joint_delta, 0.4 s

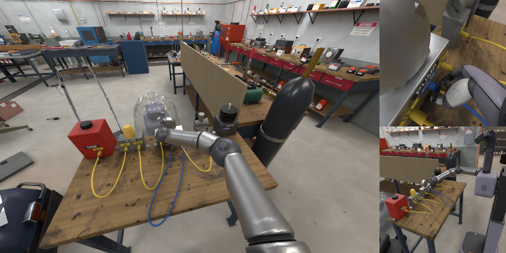R joints 93 10 67 60 71 68 -17, 670 -25 53, 53 36 -77, 3 -91 -41, 14, tips 12 20 104, 12 59 105, 5 36 60, -8 34 54. Torso joints 771. Base. Camera 135 -20 614, 75 -17 -64, -22 -98 0

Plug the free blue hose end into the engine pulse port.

R551543488618487559572499t500501500i500500500m500500502r500500500 B500500500
